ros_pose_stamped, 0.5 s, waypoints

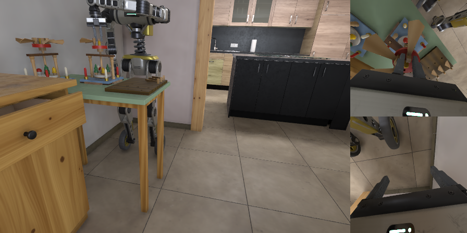R -143 -290 469, -7 5 -100, 6 -100 -5, 110. L 388 -104 1040, -2 4 -100, -51 86 5, 20. Base. Camera 1546 650 1032, -91 -19 -36, -22 97 4
right_pose: {position: {x: -0.1432, y: -0.2897, z: 0.4694}, orientation: {x: -0.999, y: -0.030, z: 0.036, w: 0.024}}
right_gripper: {position: 0.1100}
left_pose: {position: {x: 0.3881, y: -0.1037, z: 1.0397}, orientation: {x: 0.264, y: -0.964, z: -0.023, w: 0.003}}
left_gripper: {position: 0.0203}
base: {forward: 0.0000, left: 0.0000, turn_left: 0.000}

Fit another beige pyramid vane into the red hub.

right_pose: {position: {x: -0.1431, y: -0.2900, z: 0.4693}, orientation: {x: -0.999, y: -0.030, z: 0.036, w: 0.024}}
left_pose: {position: {x: 0.3914, y: -0.0686, z: 1.0749}, orientation: {x: 0.306, y: -0.952, z: -0.022, w: 0.004}}
base: {forward: 0.0000, left: -0.0001, turn_left: 0.000}
